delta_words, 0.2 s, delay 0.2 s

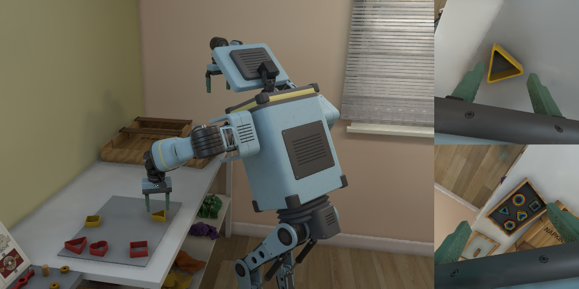R 10 429 1953, 0 100 0, -79 0 -62, 110. L -226 781 1405, 0 100 0, -98 0 -18, 62. Base. Camera 841, 0 35 94, 100 -1 0

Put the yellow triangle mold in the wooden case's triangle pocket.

R right 0 L down 20 away 1 B500500500
